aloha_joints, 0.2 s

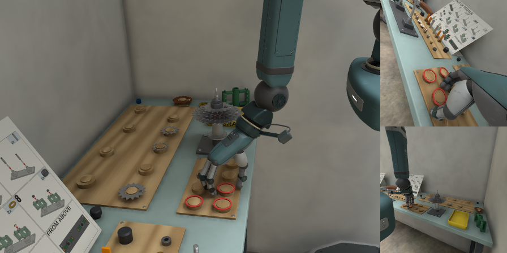R joints -29 42 133 -33 0, 435 229 18, 2 1 -100, 87 49 2, 54, tips 15 12 124, 24 81 125, 7 81 125. Torso joints 630. Base. Camera 329 951 533, 22 -87 -44, -97 -22 -5
[-0.515, 0.733, 2.324, -0.578, -0.002, 0.56, 0.015, 0.012, 0.124, 0.024, 0.081, 0.125, 0.007, 0.081, 0.125, 0.630, 0.000, 0.000, 0.000]

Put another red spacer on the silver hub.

[-0.514, 0.733, 2.324, -0.577, -0.002, 0.46, 0.015, 0.017, 0.124, 0.024, 0.076, 0.125, 0.007, 0.076, 0.125, 0.630, 0.000, 0.000, 0.000]
